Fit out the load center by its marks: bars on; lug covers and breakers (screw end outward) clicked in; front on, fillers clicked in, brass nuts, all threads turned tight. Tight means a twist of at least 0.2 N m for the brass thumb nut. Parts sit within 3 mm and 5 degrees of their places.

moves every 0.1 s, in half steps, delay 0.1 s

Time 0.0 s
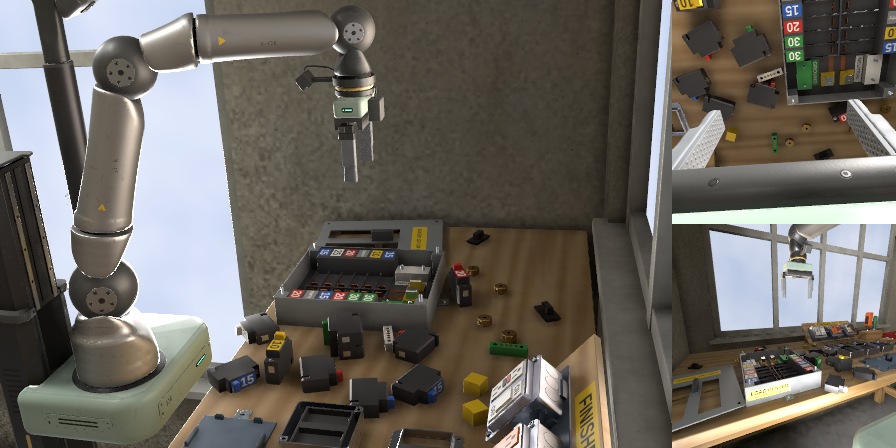C521 R505598570500600500525500597110e415546561

hold
R500496500
R500484500e500484500
R500468500e500466500
R500456500e500458500
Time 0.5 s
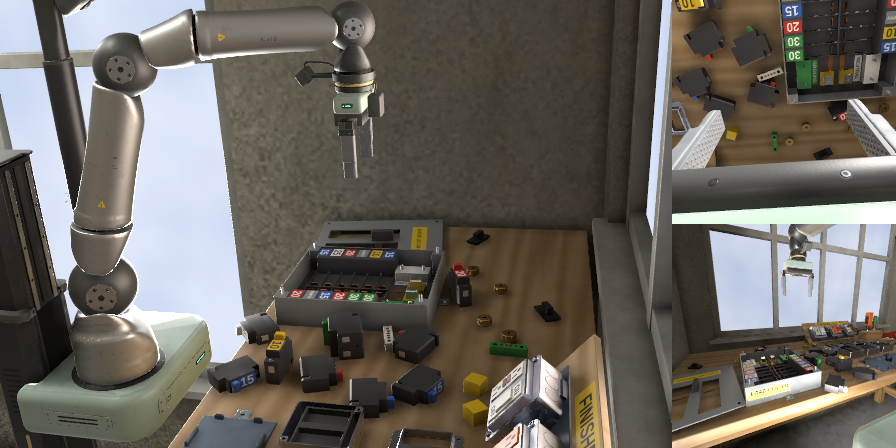C521 R505595570500600500525500597110e415545561

R500448500e500460500
R500454500e500460500
R500460500e500460500
R500462500e500460500
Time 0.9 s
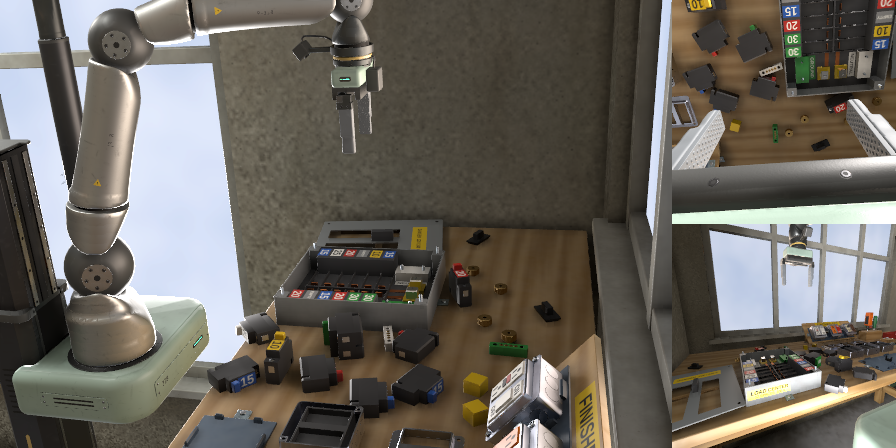C521 R505585570500600500525500597110e415536561

R500462500e500460500
R500460498e500460500
R500462500e500460500
R500466500e500460500
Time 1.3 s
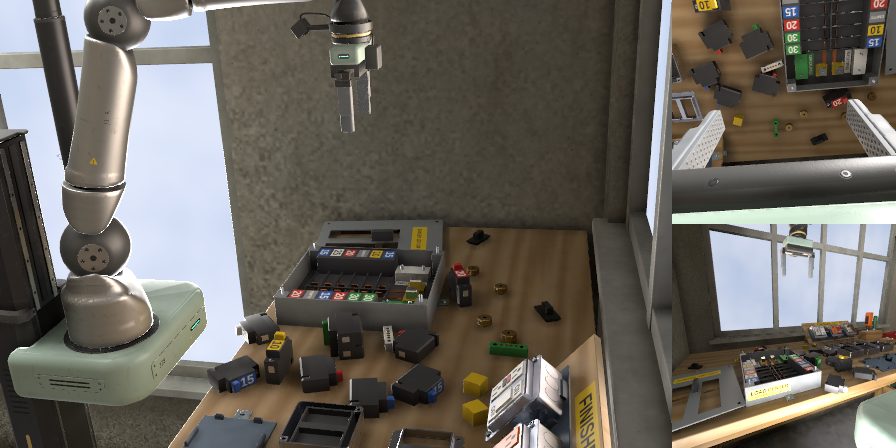C521 R505576570500600500525500597110e415527561

R500478500e498464500
hold
hold
hold
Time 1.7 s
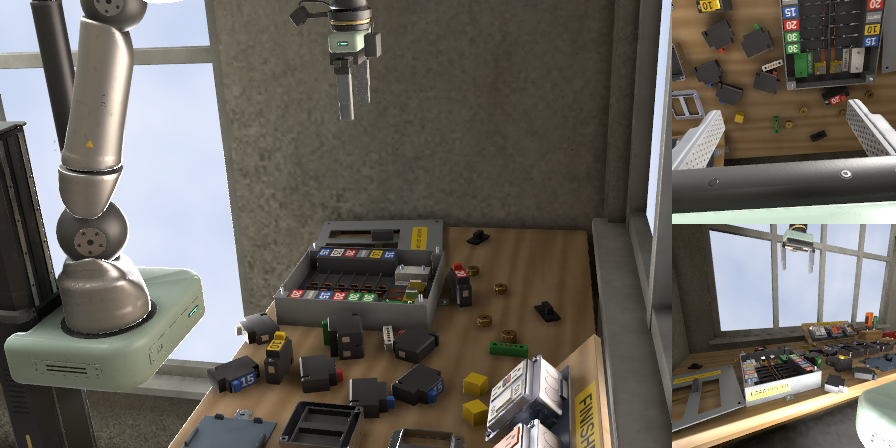C521 R505572570500600500525500597110e415520561

hold
R500498500
R498506498501500504500
R487526495503500512500
R476550491505500523500
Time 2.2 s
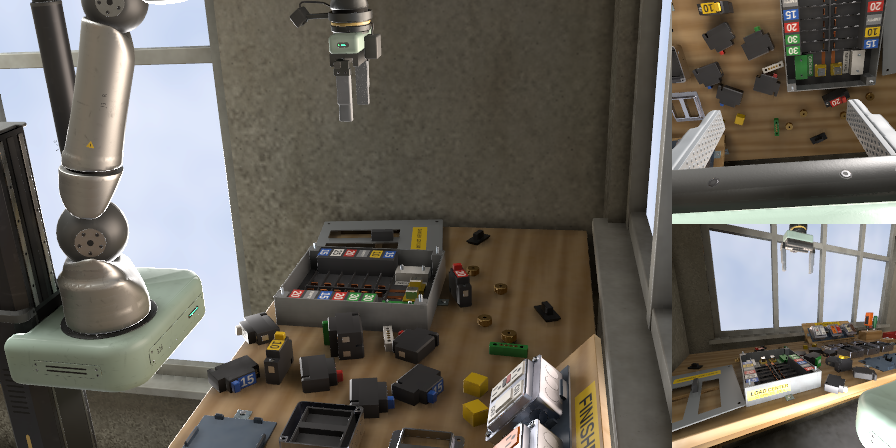C521 R504573570498600501524500597110e415520561

R464568487509500533500
R460580484510500537500
R456582485511502539500
R460574486510502537500
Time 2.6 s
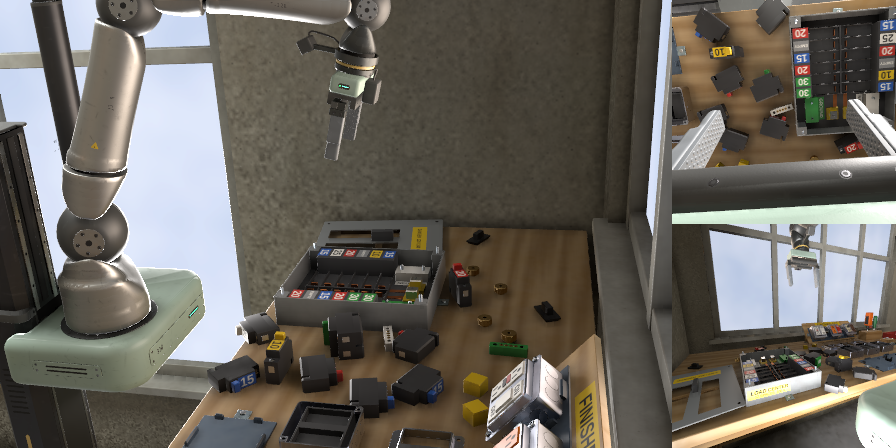C521 R496589567473596507525500597110e421522560

R469560488506500529500
R478540493504500520500
R489518496
R498506498500500502500
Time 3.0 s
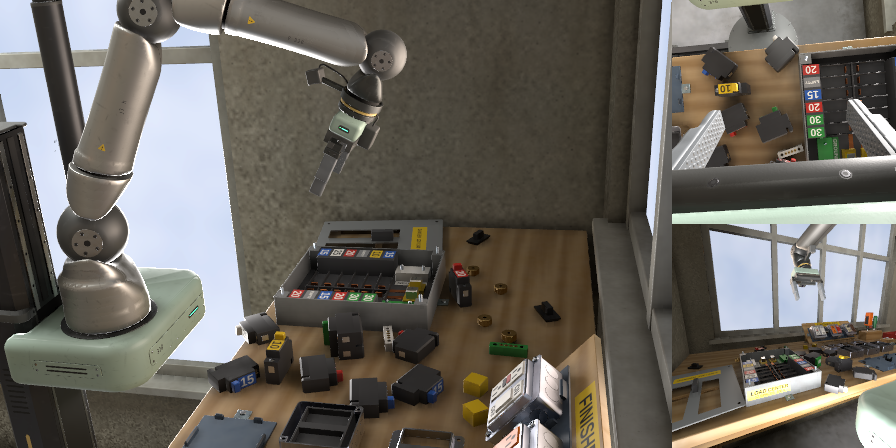C521 R490601565455588512525500597110e429525560

hold
hold
R529518492499500496460
R560538483498500492460
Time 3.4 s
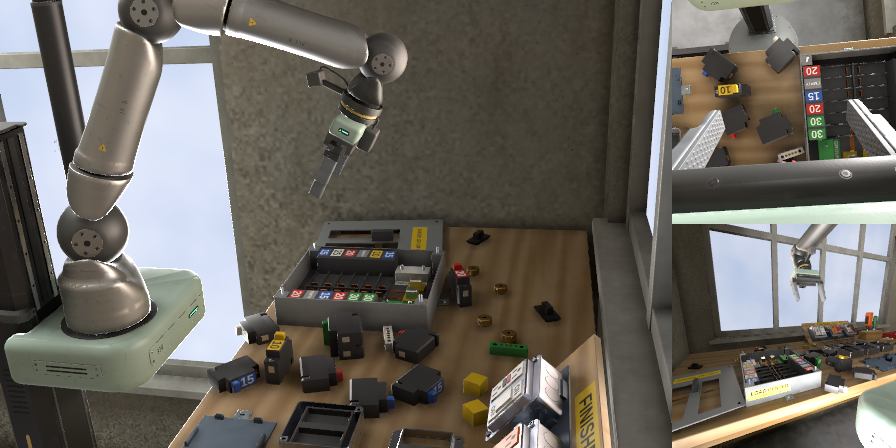C521 R490601565455589512525500597110e429525560

R581558476496502493460
R588572473495502489460
R594578471497502488500
R594580469497502488500
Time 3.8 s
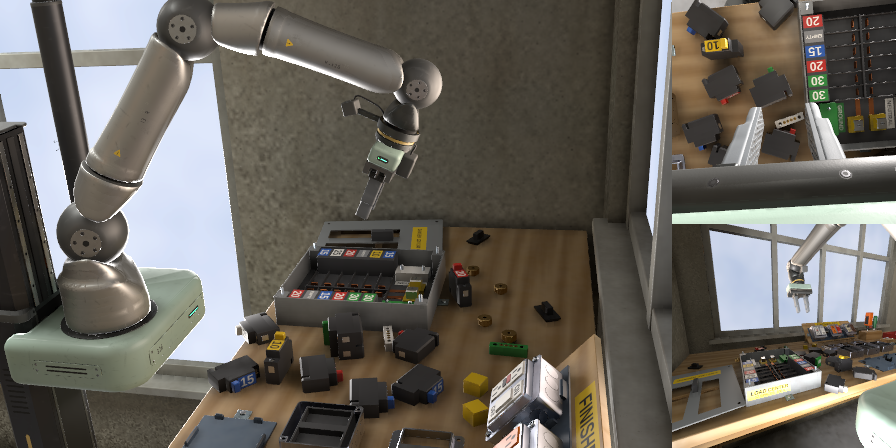C521 R508615559461592510526500597030e443532559

R594582471495502487500
R592582474495502487500
R592582472497502488500
R592582472497502488500
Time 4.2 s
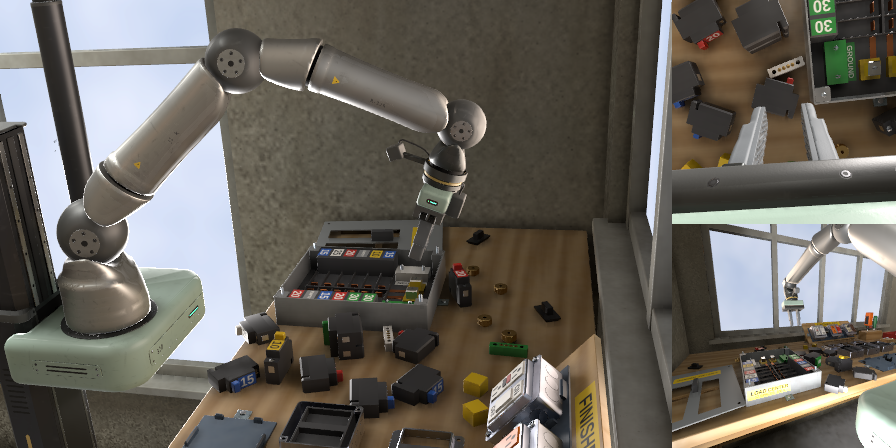C521 R529633553469595508528501596030e460546558

R591584474497502486500
R591584474497502486500
R590584472497502488500
R585582475497502488500
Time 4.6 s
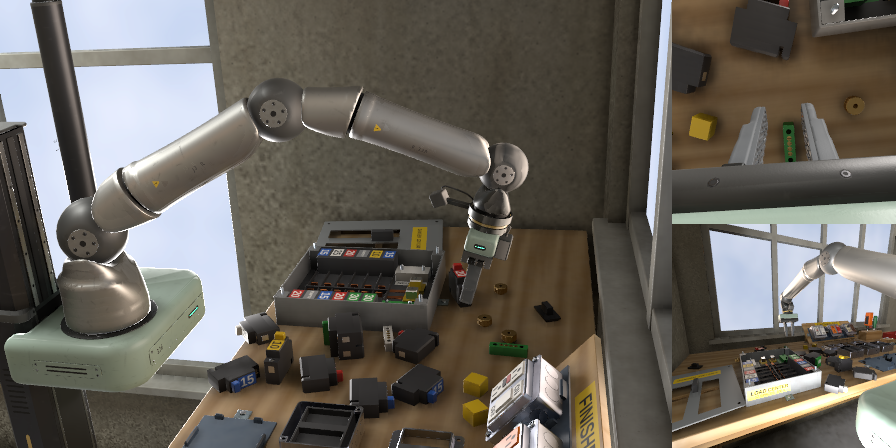C521 R549651547477597506529500596030e474566554

R567570479498502490500
R548554487498502492500
R527530494
hold
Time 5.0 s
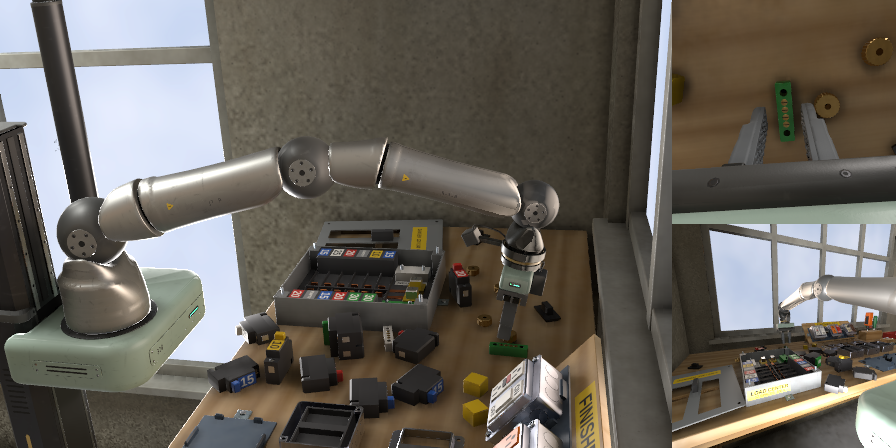C521 R561665543482598505530500595030e483589550

hold
hold
R502520500
R502536498500500498500
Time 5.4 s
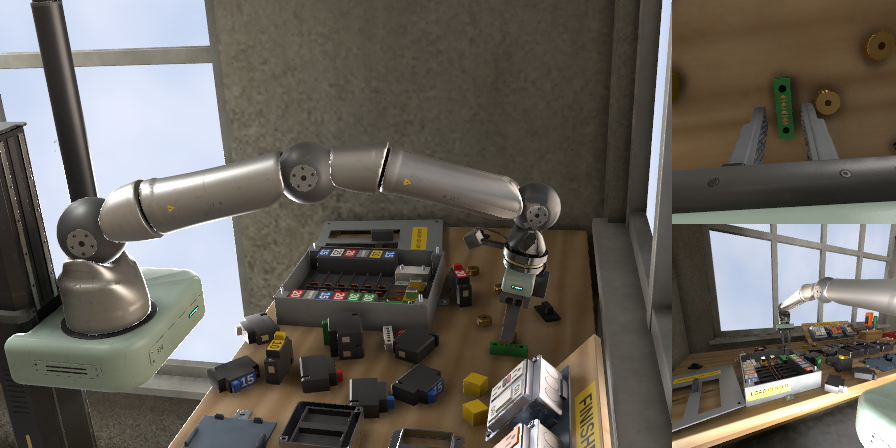C521 R562666543483598505530500595030e484591550

R500536498
R498526500
R500516502
hold
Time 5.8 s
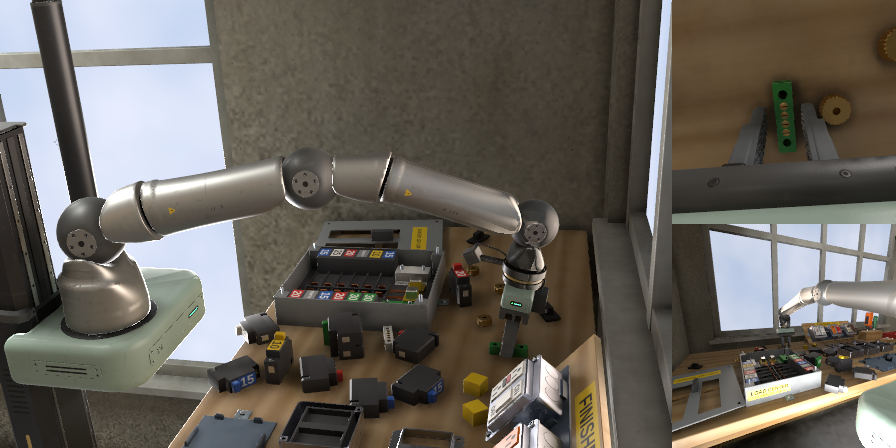C521 R562673542484599505530500595030e485594550

hold
R500500500500500500470
hold
hold
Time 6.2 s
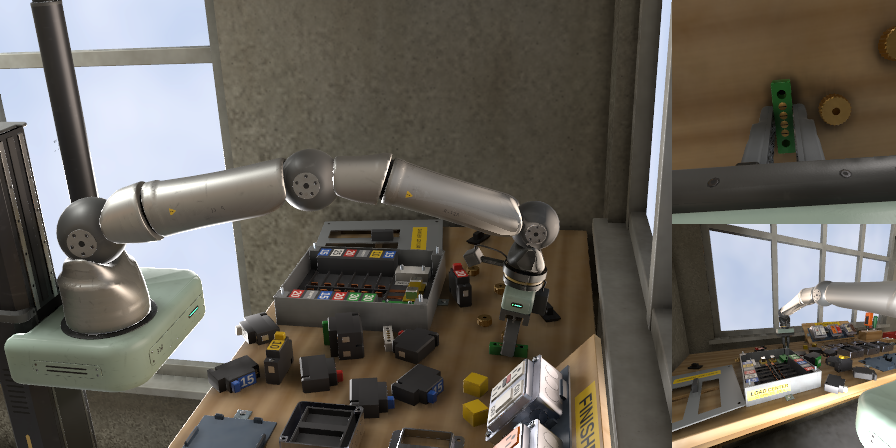C521 R563673543484599505530500595015e485594550

hold
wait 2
R496472501
R491444506
R472426522500498500500
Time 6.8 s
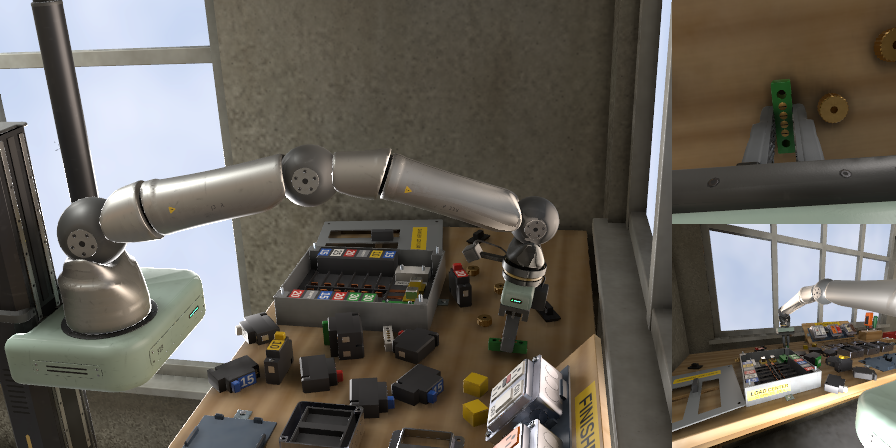C521 R562669543484599505530500595015e484592550

R451424539
R434428553500498500500
R423442562500496500500
R416460567
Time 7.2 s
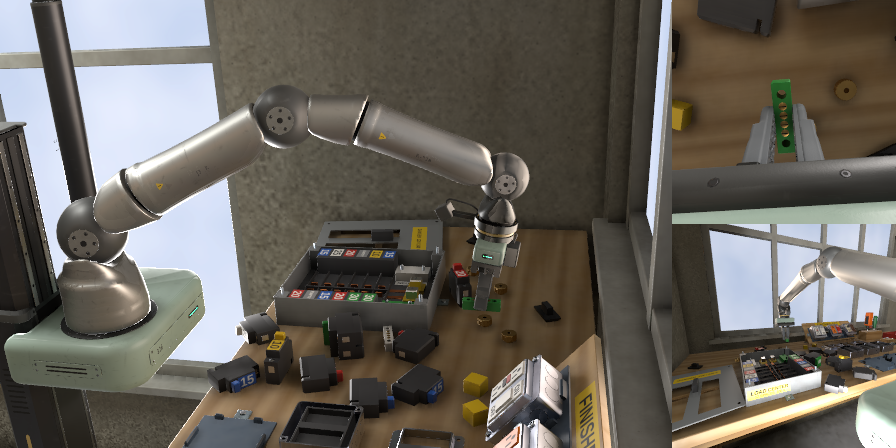C521 R550654552485599505529500596015e476569556

R413472570500498502500
R411488571500496502500e442430541
R413502570
R422524564500498500500
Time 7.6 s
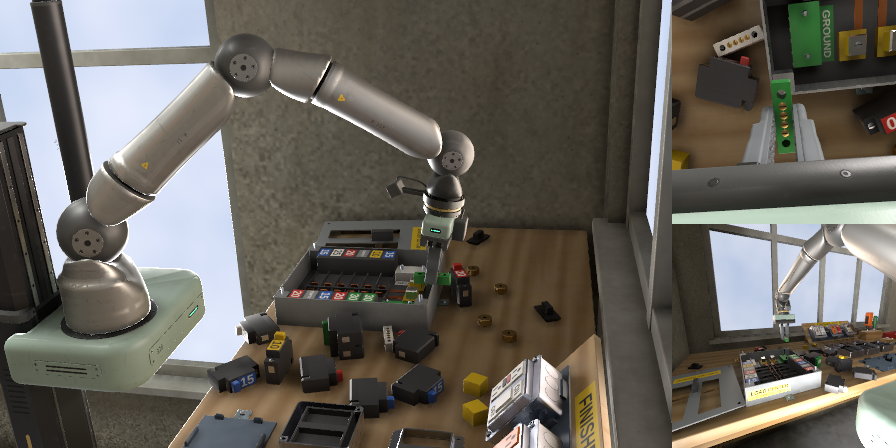C521 R531649568484599505526500596015e462549565

R434544553500498500500
R458548534500498502500
R483542514
R495526503
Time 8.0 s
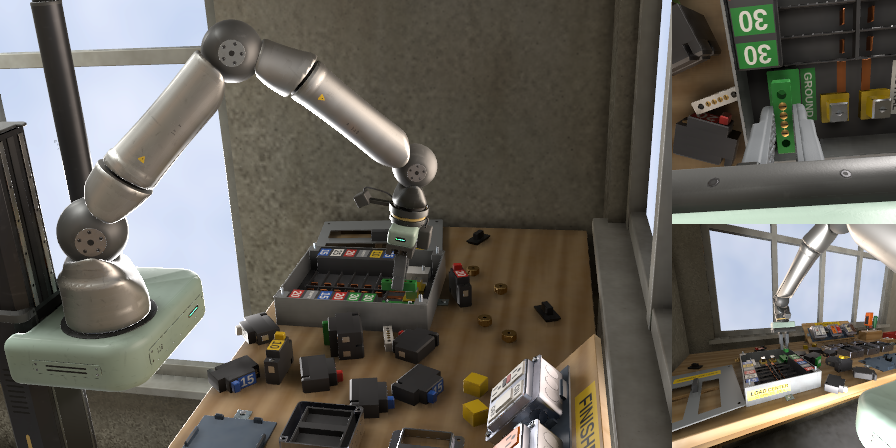C521 R519658577484599504525500597015e457544570

hold
hold
hold
R502512500
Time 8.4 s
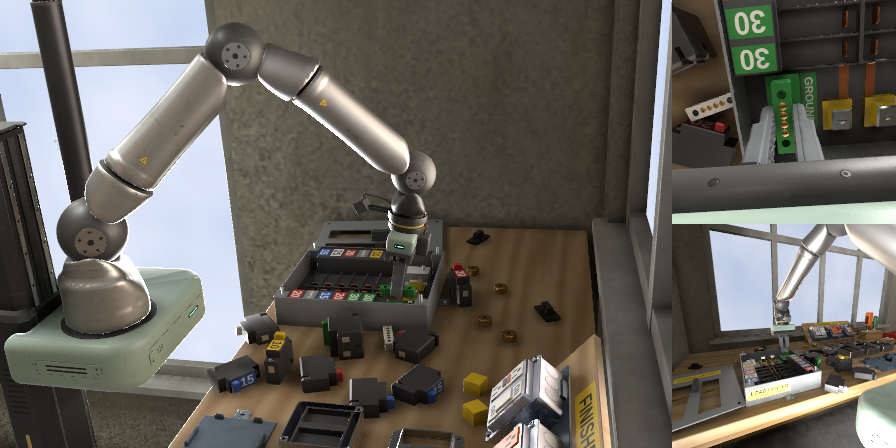C521 R518660578484599505525500597015e458545570

R502524500
R500528500
R500522500
R500512500
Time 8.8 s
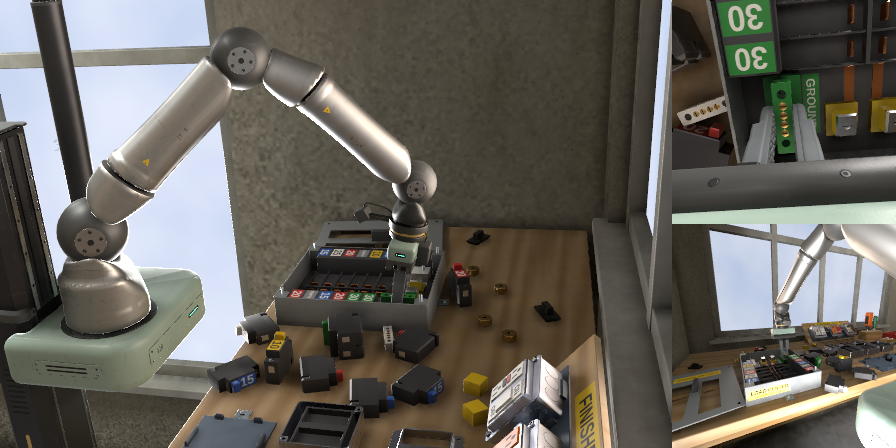C521 R519665578484599504525500597015e460547570

hold
hold
R500502500498500500511
hold
hold
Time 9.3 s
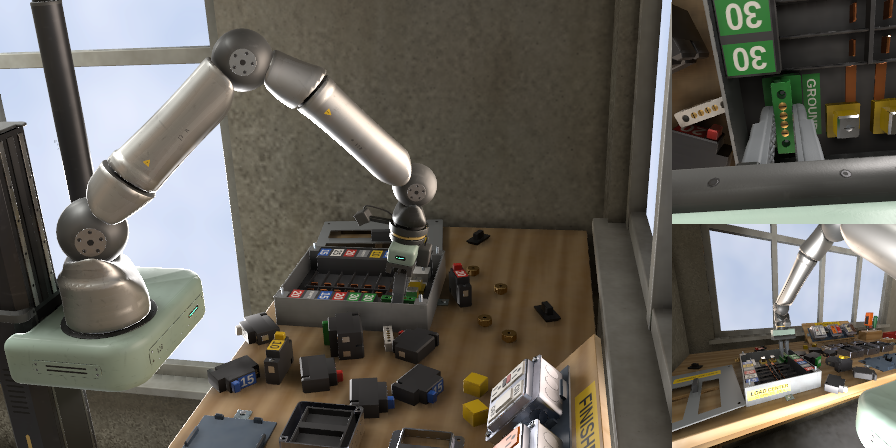C521 R519666578484599504525500597023e460548571

hold
R498484500502498500500
R495458497502494498500
R479444490503476495500
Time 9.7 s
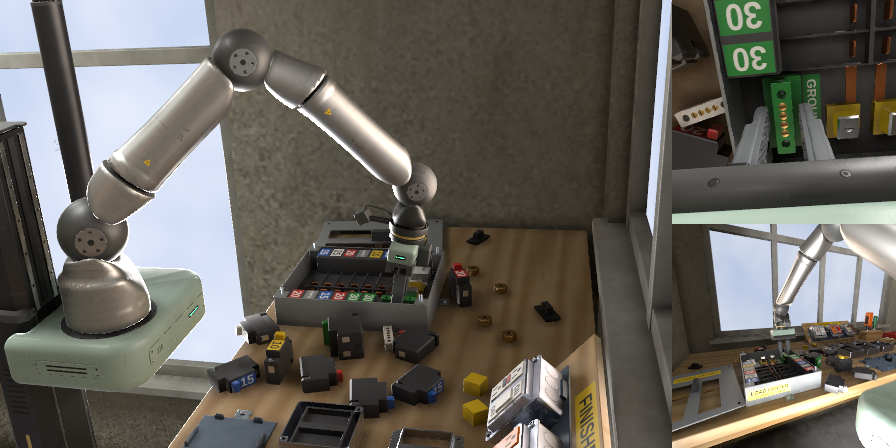C521 R519665578484599504525500597026e460548571

R455448479507444492500
R444460469510420490500
R450472468510408490500
R465486471508404490500
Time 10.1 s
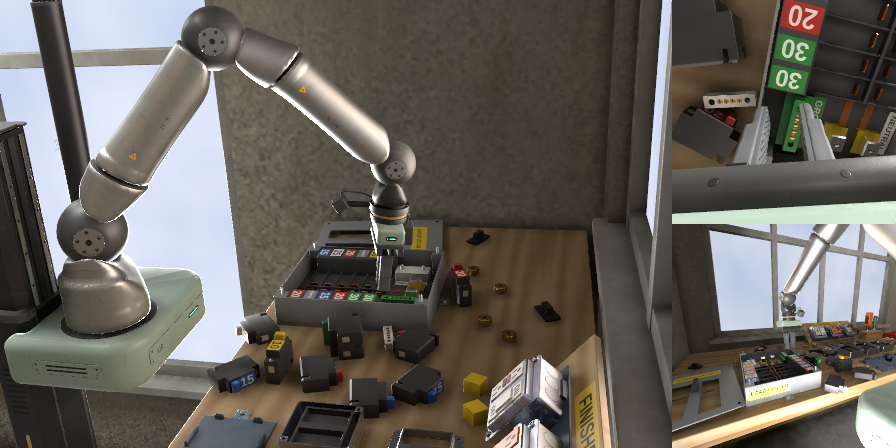C521 R510654573488599504486495599026e449537564

R479496472506404490500
R494504473504402491500
R509514474502402489500
R524528476502408491500
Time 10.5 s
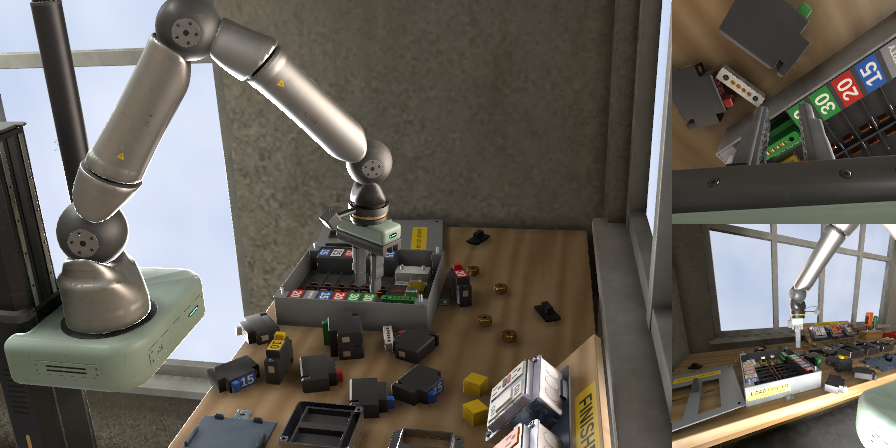C521 R505652567494600502422494563026e443532556

R537546480500416492500
R536556486499436494500
R523554493499464496500
R512538497500484498500
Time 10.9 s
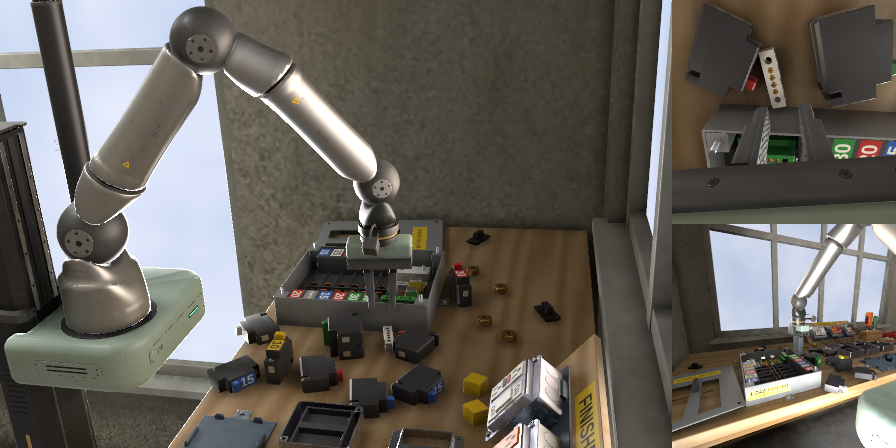C521 R512661563499600500400499505026e450538550

R504516499
hold
hold
R498518500
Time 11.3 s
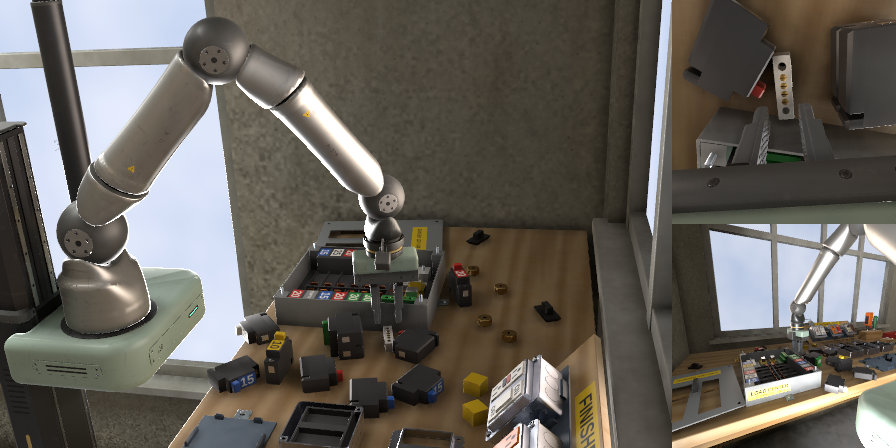C521 R513666562500600500400500498026e454541549

R498536500500502500500
R498536500
R498526500
R498514500
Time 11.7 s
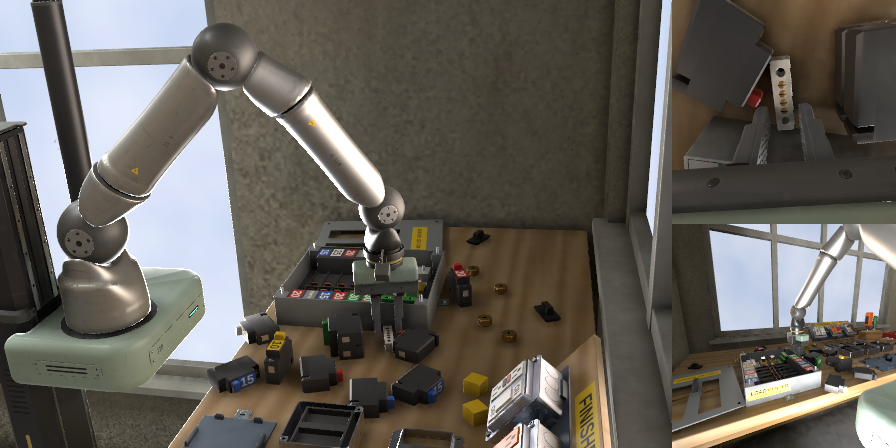C521 R513672562500600500400500499026e457543550

hold
hold
R500500500500500500474
hold
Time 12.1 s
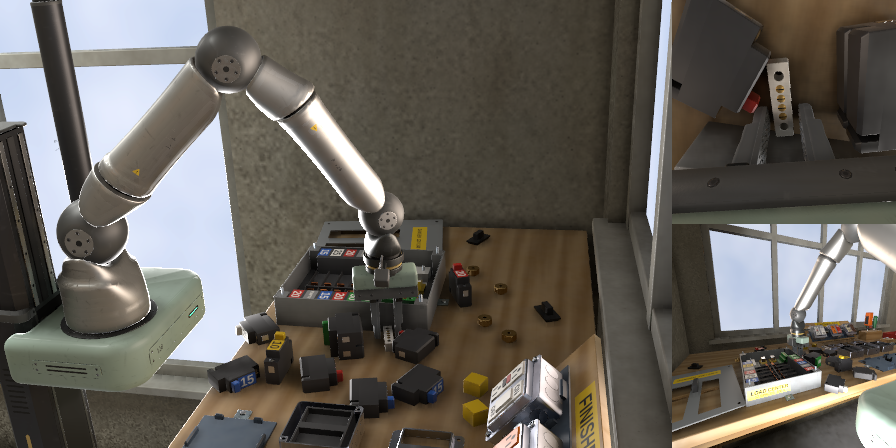C521 R513674562500600500400500499026e458544550

hold
hold
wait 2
R500470500
R500440500
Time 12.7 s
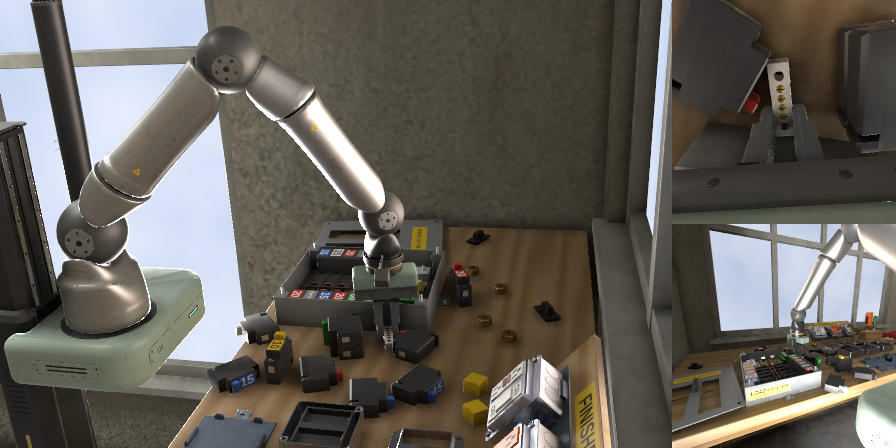C521 R513674562500600500400500499015e458544550

R500424500
R503426505500496500500e459466507
R508436535500476500500
R514454573500452500500
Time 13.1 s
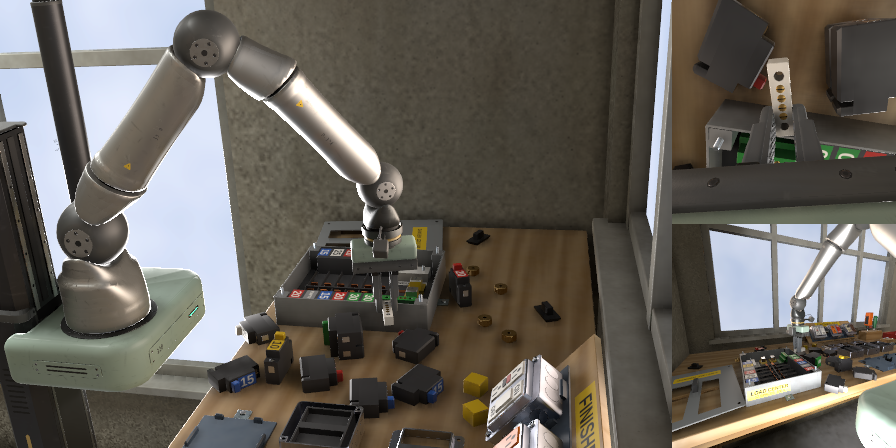C521 R513659563500600500400500498015e449537550

R522478600500432500500
R526496617500420500500
R527508625500416500500
R527514625500416500500
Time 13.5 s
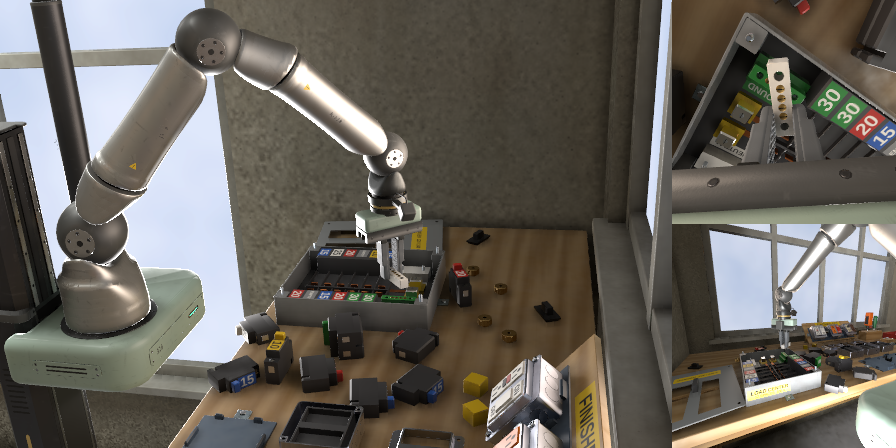C521 R517653583500600500413500451015e452539555

R526520619500420500500
R524524609502426500500
R518526584502444500500
R512522557502462498500
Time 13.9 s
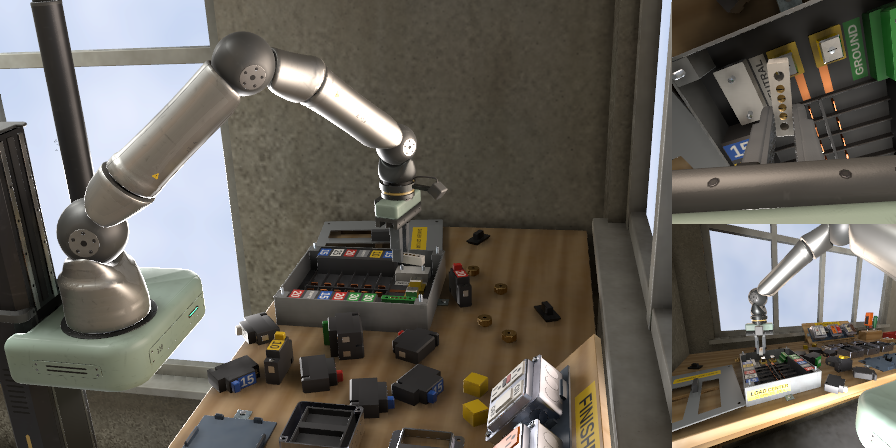C521 R523657610499600500457500409015e463550563

R504512530502480498500
R502504508500494500500
hold
hold
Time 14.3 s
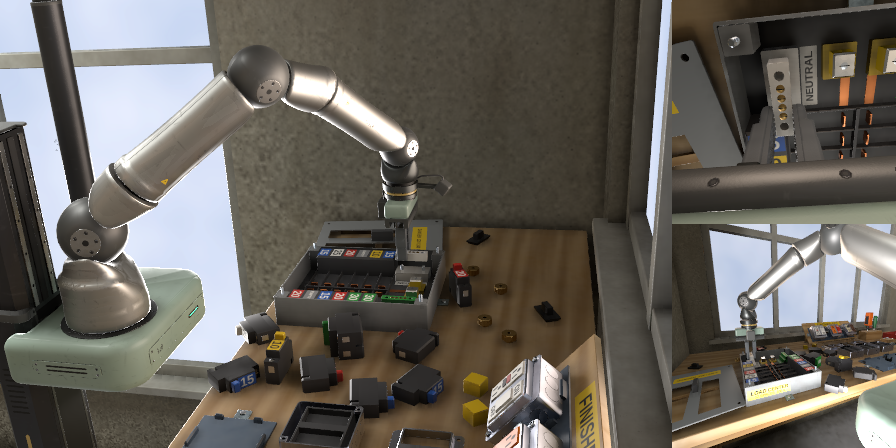C521 R524660618500600500475500403015e466555566

R498514498
R500528498
R500530500
R500520500
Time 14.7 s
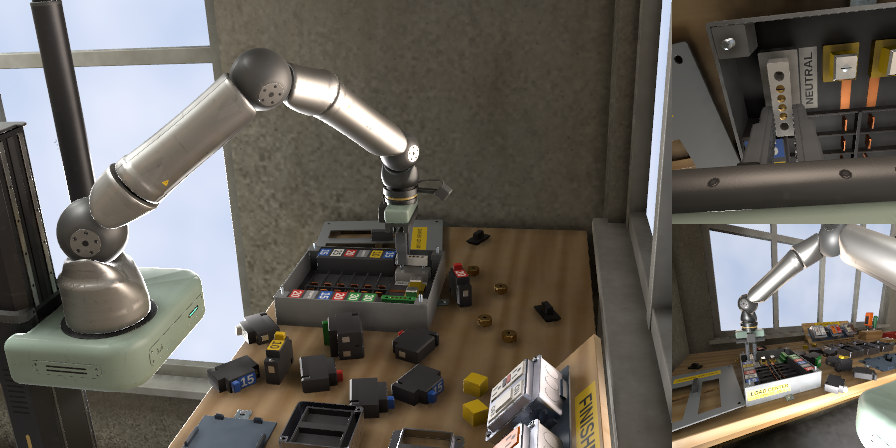C521 R524662617499600500475500403015e468556566

R500512500
hold
hold
R500504500500500500511
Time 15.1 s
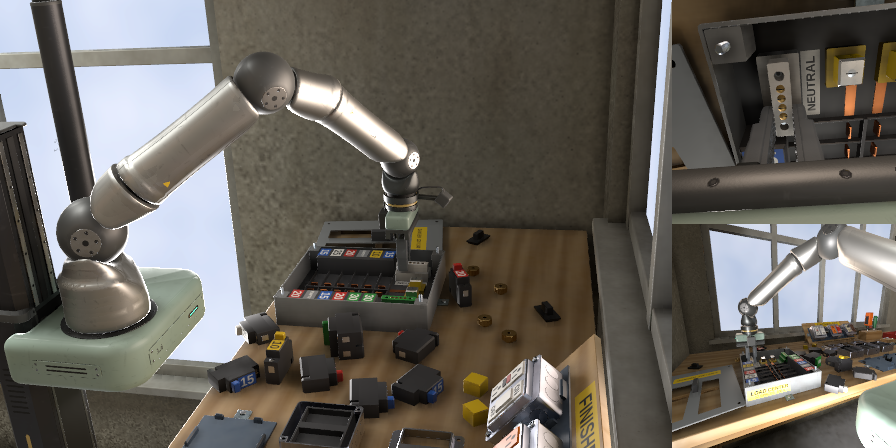C521 R524666617500600500475500403015e468557567

hold
hold
hold
R500482498
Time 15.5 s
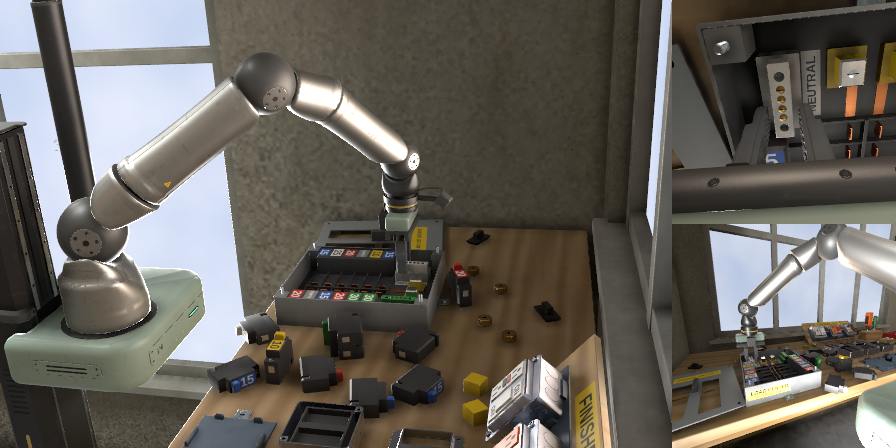C521 R524667617500600500475500403026e468558567

R501454494500502500500
R505438468500504500518
R515438427500508500500
R522452393500514500500
